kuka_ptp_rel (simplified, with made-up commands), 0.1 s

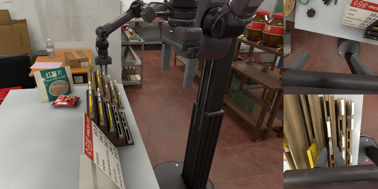R joints 88 73 -119 81 -59 4 16, 427 -503 184, 0 0 -100, -99 11 0, 19. L joints -3 138 0 101 -75 46 109, 405 452 547, 0 0 -100, 0 -100 0, 110. Torso joints 935. Base. Camera 664 895 743, -31 -83 -46, -94 34 3

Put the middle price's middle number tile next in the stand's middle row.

R: PTP_REL {A1 -0.40, A2 -0.27, A3 -0.03, A4 -0.29, A5 0.40, A6 0.08, A7 0.05}
L: PTP_REL {A1 -0.05, A2 0.02, A3 0.02, A4 -0.04, A5 0.01, A6 0.02, A7 -0.01}
